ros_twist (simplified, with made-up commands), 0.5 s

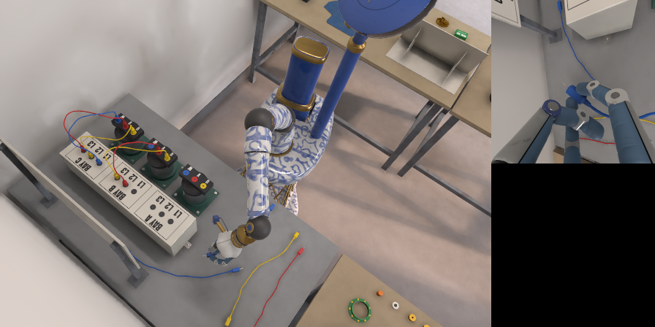R 659 -7 228, 33 -45 -83, -49 67 -55, 20, tips 0 28 100, 15 5 146, -10 3 142. Base. Camera 963 143 1488, -47 -13 -87, -42 91 8

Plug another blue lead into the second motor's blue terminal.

twist: {linear: {x: -0.012, y: 0.006, z: 0.068}, angular: {x: 0.07, y: 0.03, z: -0.33}}
gripper: {position: 0.005}
thumb: {thumb_x: 0.000, thumb_y: 0.000, thumb_z: 0.000}
index: {index_x: 0.000, index_y: 0.000, index_z: 0.000}
middle: {middle_x: 0.000, middle_y: 0.000, middle_z: 0.000}
cmd_vel: {linear: {x: 0.000, y: 0.000}, angular: {z: 0.000}}
